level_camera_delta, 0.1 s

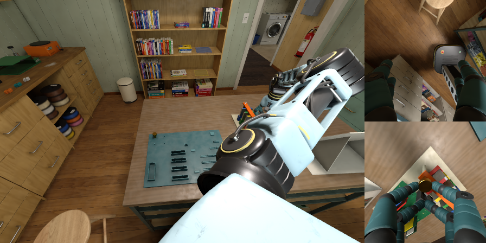R 434 502 555, 3 100 7, -77 -2 64, 19, tips 18 -17 130, 19 18 131, -19 4 127, -19 -7 127. L -409 430 -232, 0 100 0, 58 0 82, 112, tips 19 66 131, 19 -66 131, -19 -66 131, -19 66 131. Base. Head -55 44. Camera 660, 0 70 72, 100 0 0

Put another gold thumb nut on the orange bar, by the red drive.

R505501495500544500486t500501500i500497499m500499500r500501499 L500500500 B500500500
